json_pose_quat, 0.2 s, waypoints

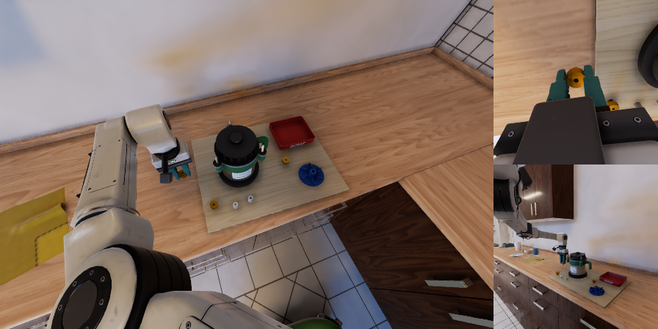R 837 311 75, 0 -1 -100, 13 -99 1, 25. Base. Head -14 59. Camera 508 179 600, 50 -13 -86, -25 -97 0
{"arm": {"position": [0.837, 0.311, 0.075], "rotation": [0.003, 0.998, 0.066, -0.001], "gripper": 0.025}, "base": [0.000, 0.000, 0.000], "head": [-0.250, 1.026]}

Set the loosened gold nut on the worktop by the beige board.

{"arm": {"position": [0.832, 0.321, 0.024], "rotation": [0.002, 1.000, 0.006, -0.001], "gripper": 0.000}, "base": [-0.001, 0.000, 0.000], "head": [-0.248, 1.025]}
